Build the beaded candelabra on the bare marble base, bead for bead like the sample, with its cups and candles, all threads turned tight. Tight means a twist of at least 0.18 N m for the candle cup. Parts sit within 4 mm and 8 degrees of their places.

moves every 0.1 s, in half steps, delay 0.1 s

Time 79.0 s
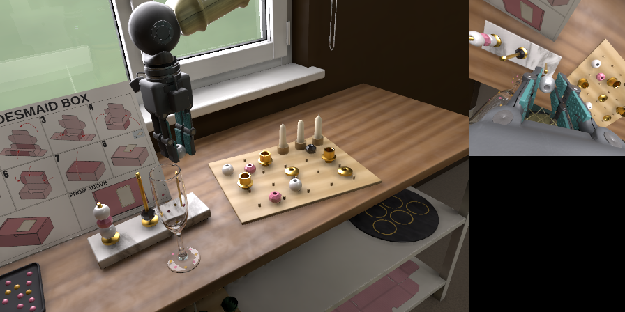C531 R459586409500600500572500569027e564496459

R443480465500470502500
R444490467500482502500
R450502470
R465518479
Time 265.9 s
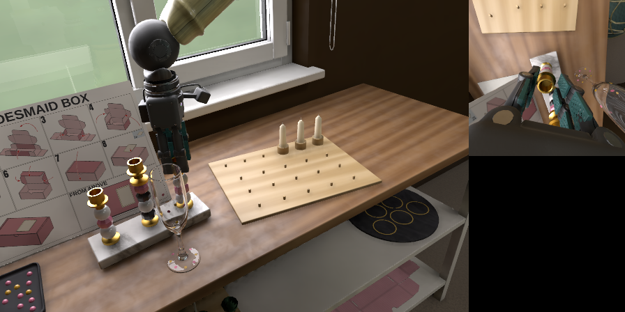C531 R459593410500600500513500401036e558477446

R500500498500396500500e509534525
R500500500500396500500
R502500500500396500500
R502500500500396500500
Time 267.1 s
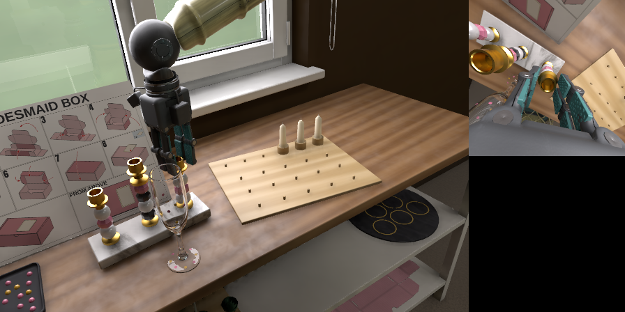C531 R459593410500600500558500581036e562498459

R500500500500398500500
R500500498500418500500
R500500498500458500500
hold
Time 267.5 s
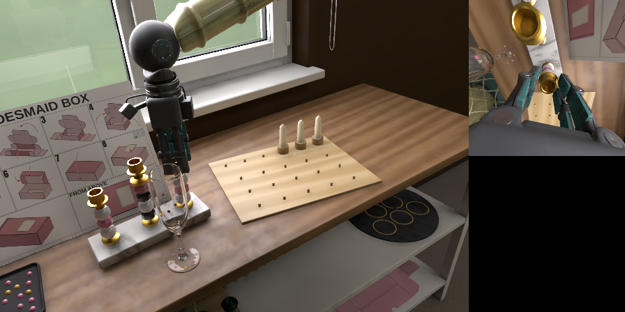C531 R459593410500600500486500599036e563503460

hold
R500500500500500500474
hold
hold
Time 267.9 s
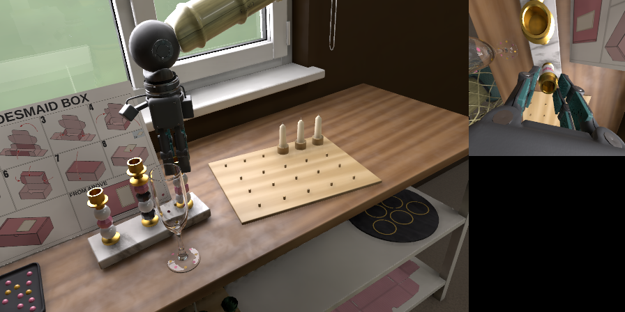C531 R459593410500600500484500599033e563503460

hold
R501498496500520500500
R501498496500560500500
R501498496500590500500
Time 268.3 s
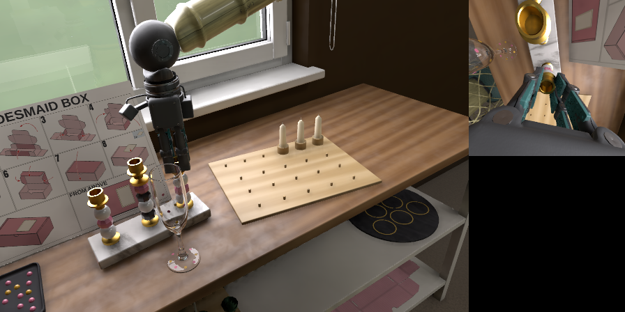C531 R459593410500600500496500600024e563502460

R501498496500602500500
R501498496500606500500
R499498496500606500500
R499498496500606498500
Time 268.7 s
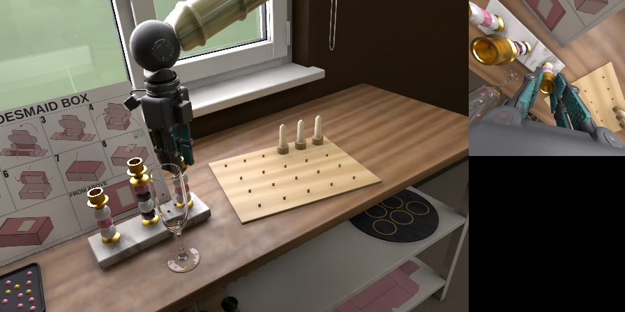C531 R459593410499600500567500575024e562497458

R500498498500606498500e492468483
R500498498502606500500
R500498498502606500500
R500498498502606500500
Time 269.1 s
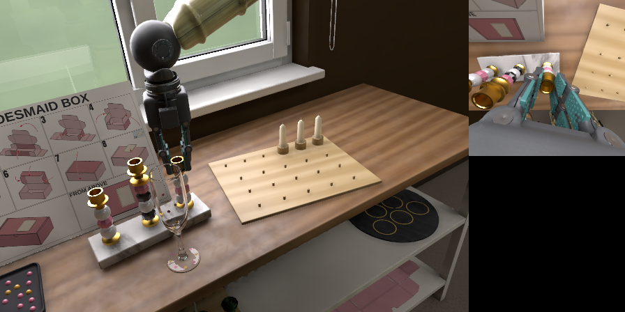C531 R460594410500600500600500505024e561491455

R500498498502606500500
R500498498500604498500
R500498498500604498500
R500498498500606498500
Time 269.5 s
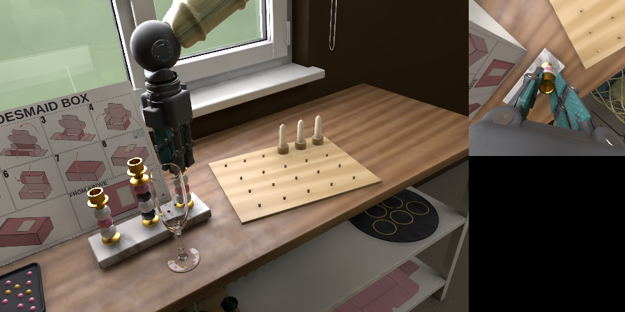C531 R460594410499600500579500439024e560486452

R500498498500606498500e487458470
R498496498500604498500
R498496498500604498500
R498496498500606500500
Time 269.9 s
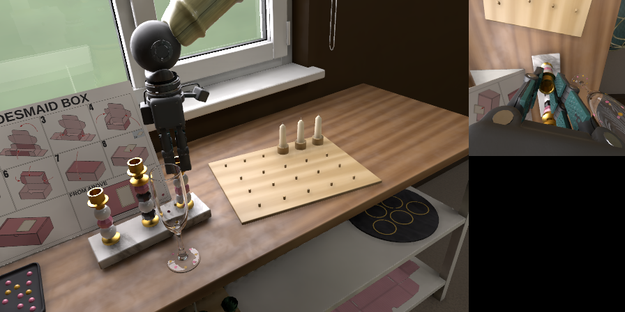C531 R460594410500600500502500400024e557475444

R498496498500606500500
R498496498500606500500
R498496500500604500500e484456452
R498496500500604500500
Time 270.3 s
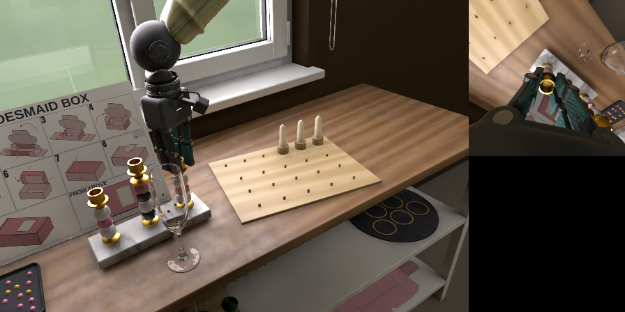C531 R460594410500600500429500429024e554467436

R498494500500606500500
R498494500500606500500
R498494500502604500500e478456435
R498494500502604500500
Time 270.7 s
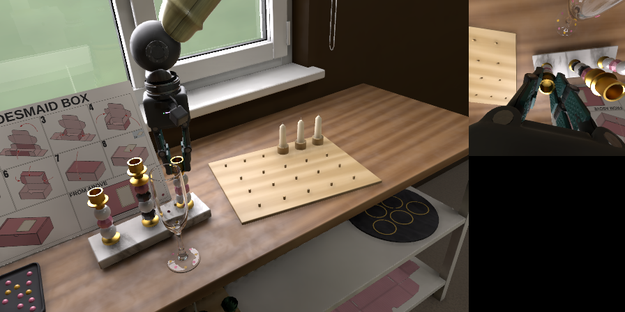C531 R460594410500600499400500501024e549458424

R498494498502604500500
R498492500502588500500
R498492500502548500500
hold
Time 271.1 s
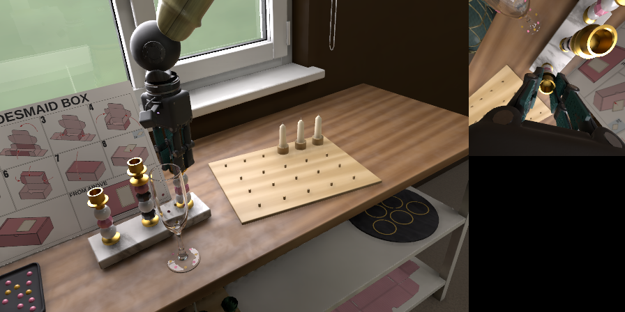C531 R459594410500600500424500564024e545453413

hold
R500494498500500500513
hold
hold
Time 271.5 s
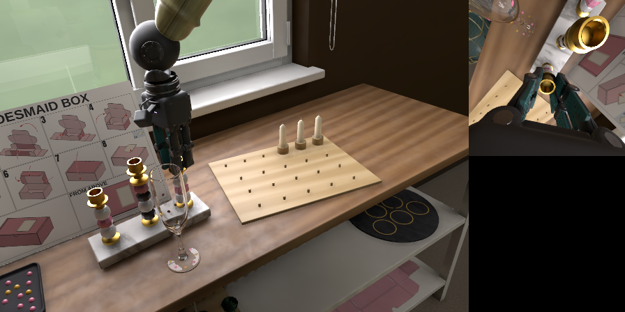C531 R459594410500600500425500566028e545453413

hold
R502502500500496500500
R502502500500462500500e506508517
R502500500500422500500
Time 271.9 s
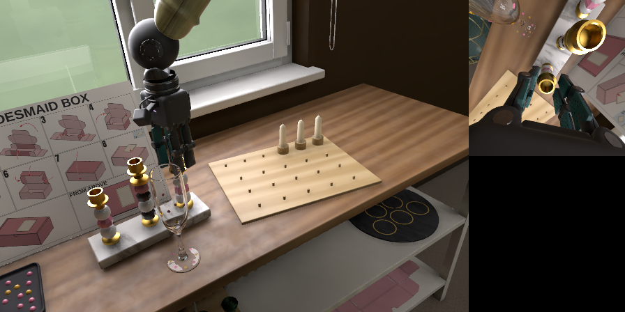C531 R459593410500600500424500565037e546453413

R500500500500400500500
R500502500500396500500
R500502500500396500500
R502500498500396500500e520538555
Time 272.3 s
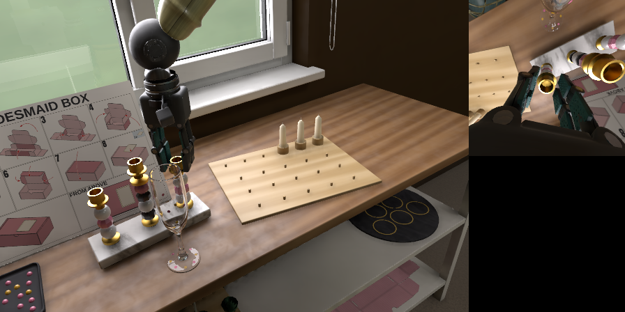C531 R459593410500600500400500493037e551461429

R502500500500396500500
R500502500500396500500
R500502500500396500500
R500500498500396500500
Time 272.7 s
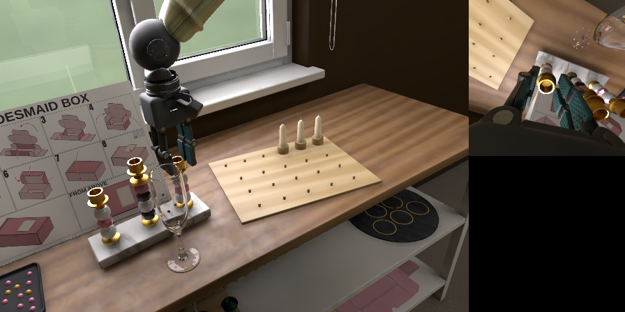C531 R459593410500600500435500424037e555470440

R502500498500394500500e512540536
R502500498500394500500
R500500500500396500500
R500502500500396498500
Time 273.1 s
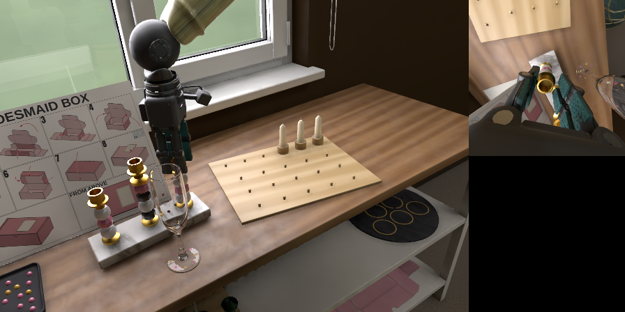C531 R460593410500600500510500400037e558479447

R500500500500396498500
R500500498500396500500e509530521
R500500498498396500500
R500500500500396500500
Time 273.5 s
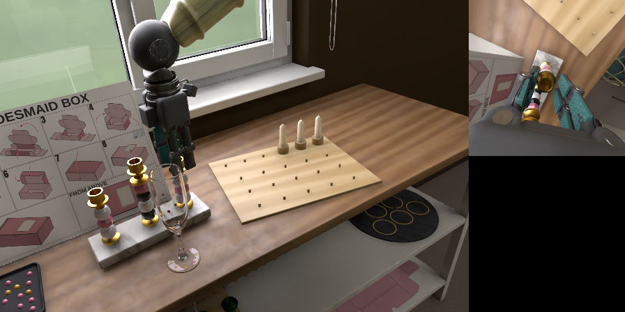C531 R459593410500600500571500430037e560485451

R500502498500394500500
R500500498500396500500
R500500500500396500500
R500500500500396500500
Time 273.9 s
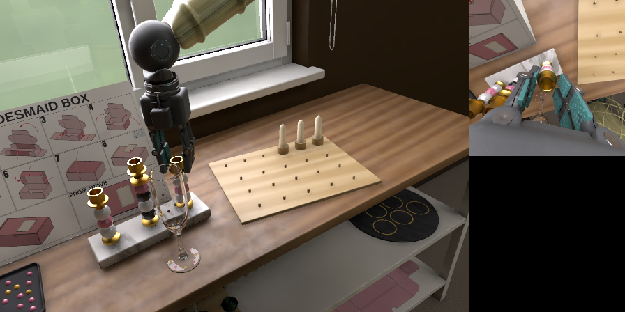C531 R459593410500600500600500502037e561492456

R500502498500394500500
R500500498500394500500
R500498498500394500500
R502500500500396498500
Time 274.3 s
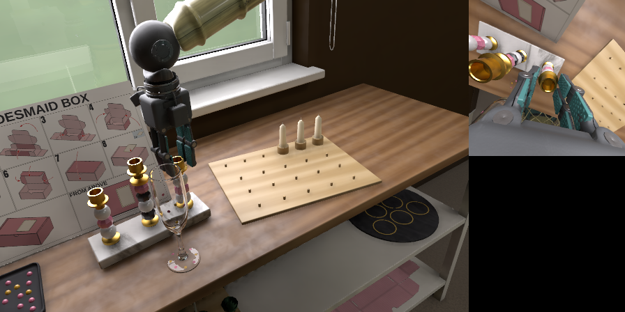C531 R459593410500600500561500579037e563499459

R500500500500396500500
R500502500500400500500
R500500498500430500500
R500500498500472500500
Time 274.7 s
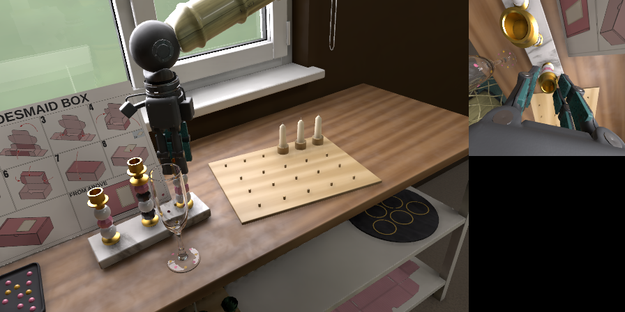C531 R459593410500600500497500600037e563503460

hold
R500500500500500500474
hold
hold
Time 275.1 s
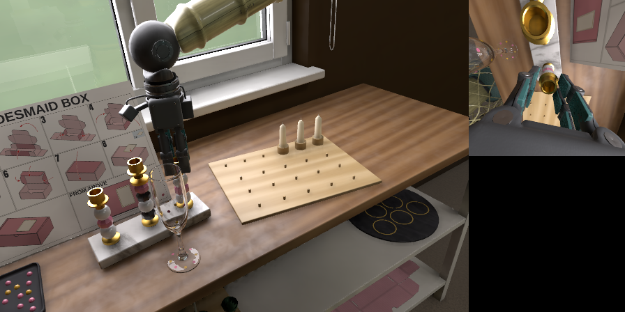C531 R459593410500600500485500599037e563504460

hold
R501498496500502500500
R501498496500532500500
R501498496500574500500
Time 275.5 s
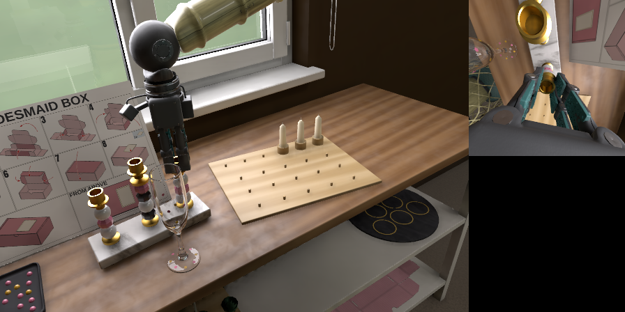C531 R459593410500600500485500599024e563504461

R501498496500598500500
R501498496500604500500
R499498496500606498500
R499498496500606498500
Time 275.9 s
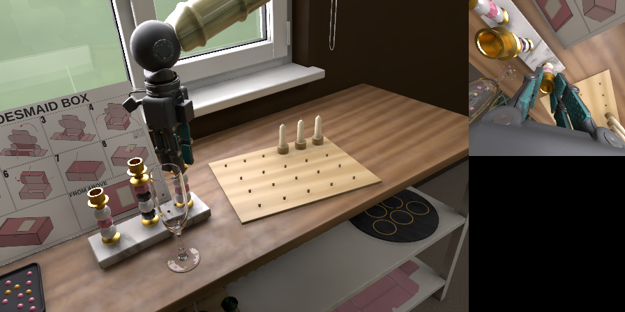C531 R459593410499600500557500582024e563499459

R499498496502606500500
R499498496502606500500
R499498496502608500500
R499498496502606498500
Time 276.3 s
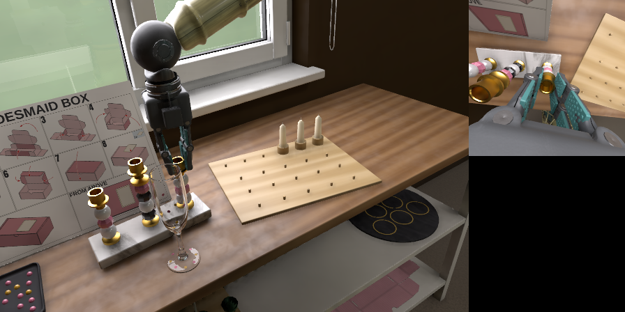C531 R460594410499600500598501517024e562493456

R497496497500606498500
R497496497500606498500e489462476
R497496497500606498500
R498496498500608498500
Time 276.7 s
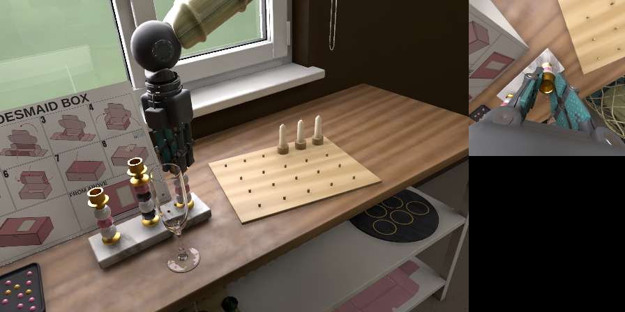C531 R460594410499600500587500451024e561488453

R498496498500606498500
R498496498500606498500
R498496498500606500500
R498496498500606500500
